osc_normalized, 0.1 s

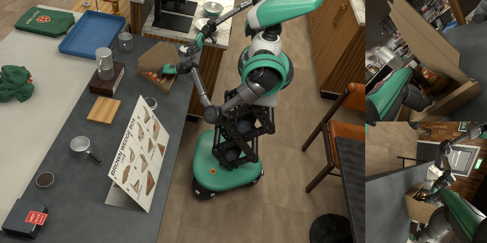R 415 -213 995, 81 25 -53, -28 96 4, 79, tips 14 -6 123, 19 86 129, 4 91 125, -13 106 121, -28 104 102. L 508 -42 910, 26 -6 -96, -94 19 -27, 24, tips 15 -27 124, 21 -64 126, 4 -68 124, -12 -66 121, -28 -63 109. Base. Camera 299 1255 2096, 3 -64 -77, -98 -17 10

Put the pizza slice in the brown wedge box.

[0.000, 0.000, 0.000, 0.000, 0.000, 0.000, -0.66, 0.000, 0.000, 0.000, 0.000, 0.000, 0.000, 0.000, 0.000, 0.000, 0.000, 0.000, 0.000, 0.000, 0.000, 0.000, 0.001, -0.001, -0.012, 0.000, 0.000, 0.000, 0.81, 0.000, 0.000, 0.000, 0.000, 0.000, 0.000, 0.000, 0.000, 0.000, 0.000, 0.000, 0.000, 0.000, 0.000, 0.000, 0.000, 0.000, 0.000]
